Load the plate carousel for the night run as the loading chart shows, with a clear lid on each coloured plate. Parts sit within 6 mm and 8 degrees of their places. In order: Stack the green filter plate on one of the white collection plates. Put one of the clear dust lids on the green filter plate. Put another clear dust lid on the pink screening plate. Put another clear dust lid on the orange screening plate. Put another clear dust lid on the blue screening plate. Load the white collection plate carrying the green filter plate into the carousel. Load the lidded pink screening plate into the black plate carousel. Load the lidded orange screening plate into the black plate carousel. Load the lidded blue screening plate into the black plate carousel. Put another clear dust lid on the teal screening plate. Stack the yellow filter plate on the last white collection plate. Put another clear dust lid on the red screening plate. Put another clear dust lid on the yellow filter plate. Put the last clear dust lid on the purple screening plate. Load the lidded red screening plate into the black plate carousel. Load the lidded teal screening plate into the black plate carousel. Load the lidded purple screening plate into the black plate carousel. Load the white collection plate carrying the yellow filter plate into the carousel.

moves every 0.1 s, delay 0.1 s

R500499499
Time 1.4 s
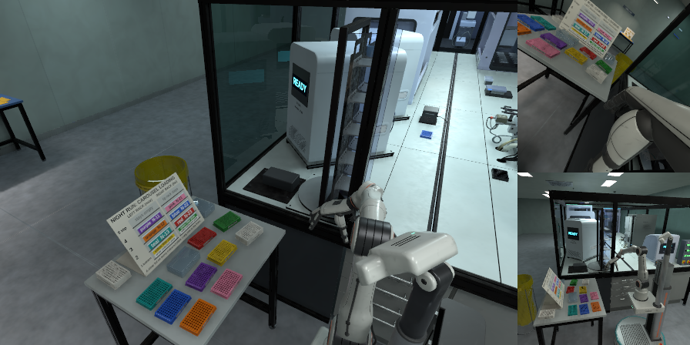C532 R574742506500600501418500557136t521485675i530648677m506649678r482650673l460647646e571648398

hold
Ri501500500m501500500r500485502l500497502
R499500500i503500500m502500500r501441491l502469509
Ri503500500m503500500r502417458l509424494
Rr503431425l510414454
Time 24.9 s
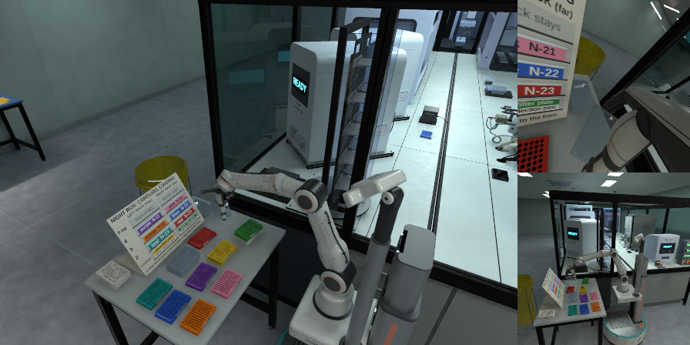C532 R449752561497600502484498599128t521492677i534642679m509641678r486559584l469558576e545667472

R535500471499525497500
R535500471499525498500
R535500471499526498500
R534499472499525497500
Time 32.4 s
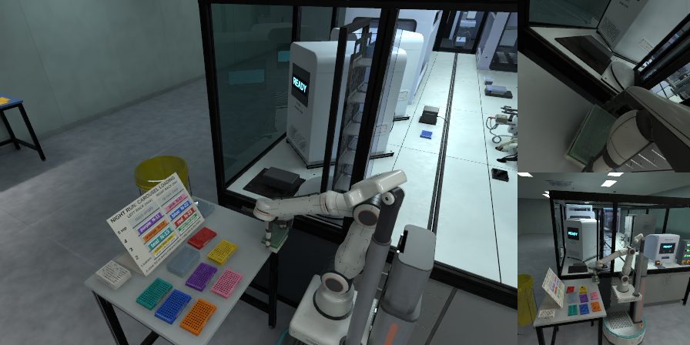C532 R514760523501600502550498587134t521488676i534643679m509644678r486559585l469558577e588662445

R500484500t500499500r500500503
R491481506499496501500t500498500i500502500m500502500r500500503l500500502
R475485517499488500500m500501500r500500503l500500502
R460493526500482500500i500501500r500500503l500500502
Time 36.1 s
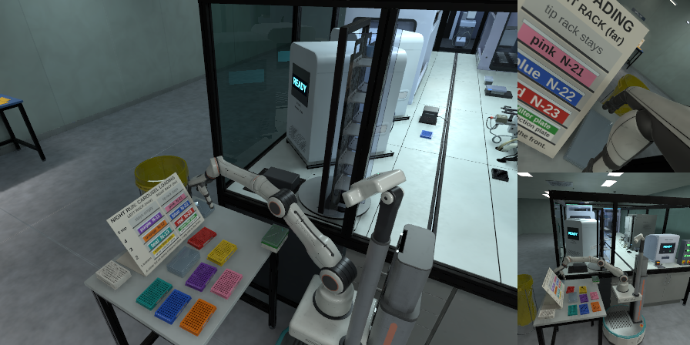C532 R413758586499600501413499550136t521486676i534645678m509647678r486557594l470556585e520699503

R501505499
R501512499
R500514499
R501512499
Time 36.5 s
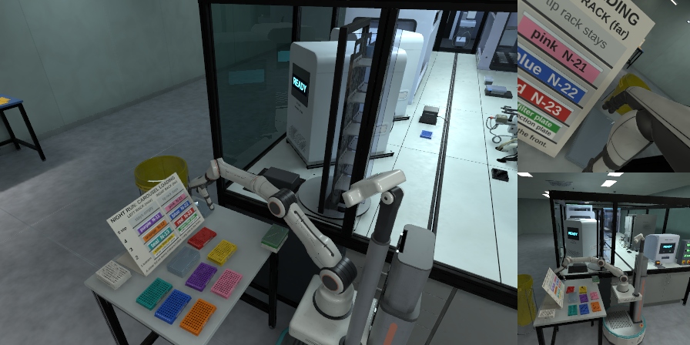C532 R413762586499600500413499550136t521486676i534645678m509647678r486557594l470556585e520699503

R501508499
R501504500
R501501500
hold
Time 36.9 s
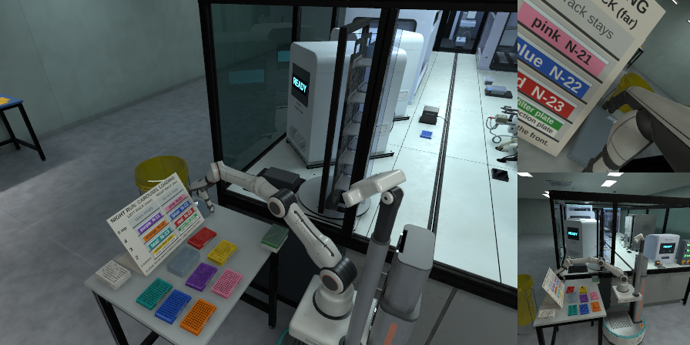C532 R413765586499600501413499550136t521486676i534645678m509647678r486557594l470556585e520699503

hold
Rt500505501i500499500m500498500
Rt500508501i500494500m500492500
Ri500492500m500490500
Rt500502501i500503499m500501500
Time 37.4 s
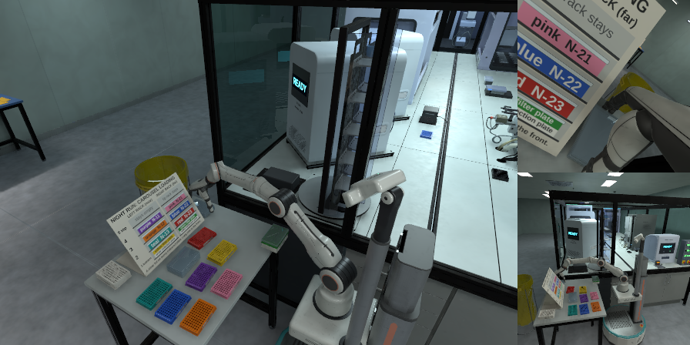C532 R413765586499600501413499550128t521491676i533639678m509640678r486557594l470556585e520699503

Rt500505502i500504500m500504500r500500497l501500497
Rr500500496
Rt500506501i500498501m500498500r500500496l501501496
Rt500504500r500500496l501501496
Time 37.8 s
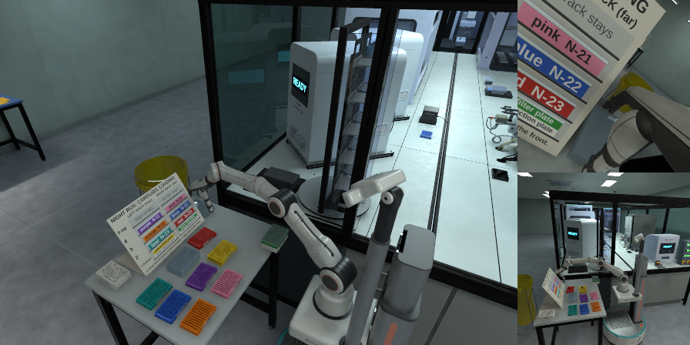C532 R413765586499600501413499550129t521494678i534645678m509644678r486557590l470556581e520699503

Ri500497501r500500496
Rr500500496l500500497
Rm500499500r499501497l500501497
R501498499
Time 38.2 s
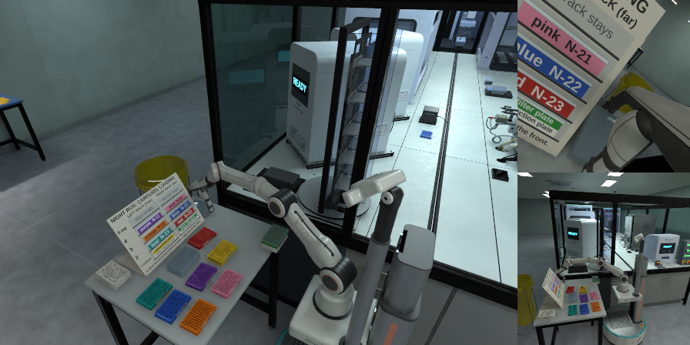C532 R413765586499600501413499550128t521494677i534644679m509643678r486557586l470557577e520699503

R502488499r499502498l500501499
R505477498
R520470496
R535471491500499500500
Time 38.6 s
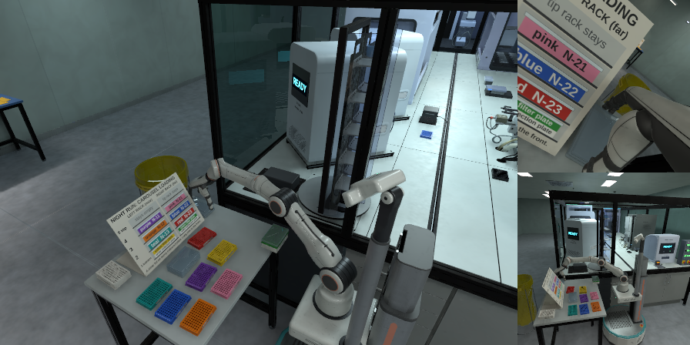C532 R418756585499600501413498550128t521494677i534644679m509643678r486559584l469558576e523694501

R544480483500496500500
R545492476499494500500
R544499467499490499500
R540500456499485499500
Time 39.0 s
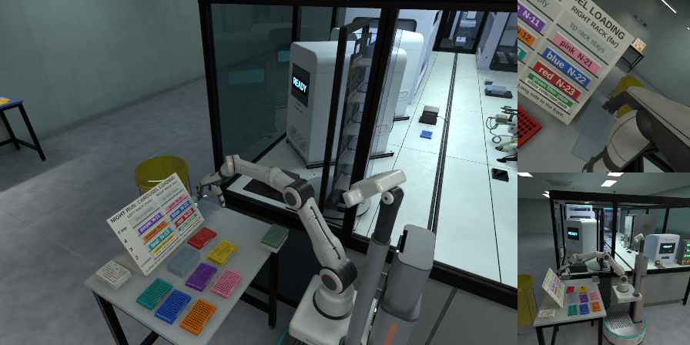C532 R435752575498600501409497541128t521494677i534644679m509643678r486559584l469558576e539677490

R533499448499481499500
R526500442498478499500
R518500439498477498500
R513500437498476498500
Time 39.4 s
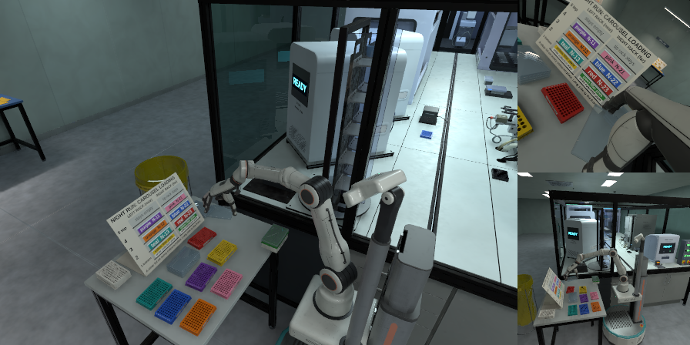C532 R447753552498600502401497512128t521494677i534644679m509643678r486559584l469558576e551667478

R510499436498476499500
R508499437497476499500
R506499436497475499500
R505499437498475499500
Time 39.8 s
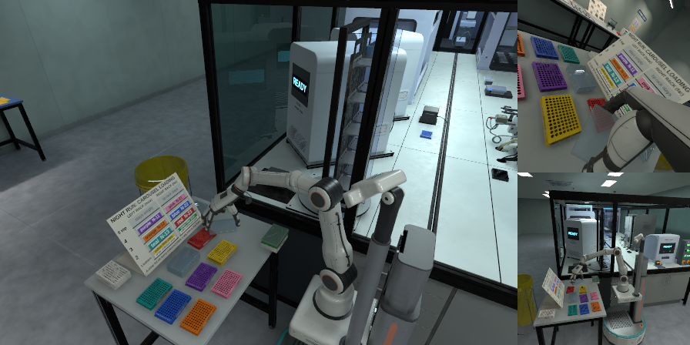C532 R451753524498600501403498476128t521494677i534644679m509643678r486559584l469558576e557664469

R505499437498475499500
R505499437498475499500
R506500436498475499500
R507500436497476499500
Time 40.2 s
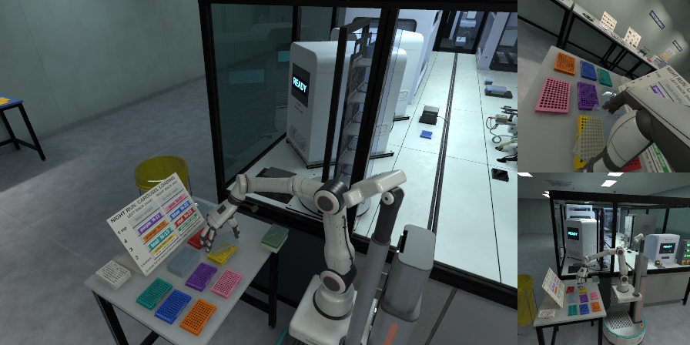C532 R454753493498600501421499438128t521494677i534644679m509643678r486559584l469558576e560662462

R507500439497477499500
R507501442498478499500
R506506451498481499500
R505513459498484499500
